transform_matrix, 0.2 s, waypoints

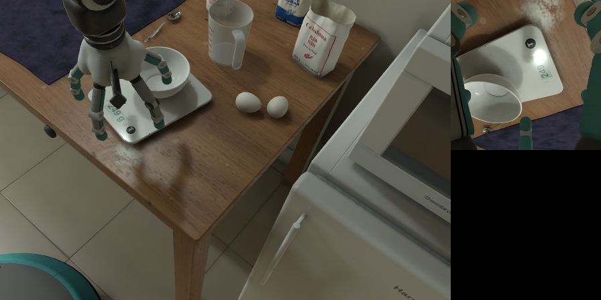R 413 316 114, 8 8 -99, -70 72 0, 150, tips 0 -83 147, 79 -26 147, 49 67 146, -49 67 146, -79 -25 147. Camera 486 -177 664, 14 55 -82, 99 -11 9
matrix: -0.712 -0.698 0.076 0.413 -0.694 0.716 0.077 0.316 -0.108 0.002 -0.994 0.114; gripper: 0.150; thumb: 0.000 -0.083 0.147; index: 0.079 -0.026 0.147; middle: 0.049 0.067 0.146; ring: -0.049 0.067 0.146; little: -0.079 -0.025 0.147

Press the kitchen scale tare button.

matrix: -0.713 -0.698 0.067 0.413 -0.694 0.716 0.070 0.316 -0.097 0.004 -0.995 0.114; gripper: 0.033; thumb: 0.000 0.015 0.137; index: 0.029 -0.005 0.156; middle: 0.017 0.024 0.156; ring: -0.015 0.026 0.155; little: -0.030 -0.003 0.156
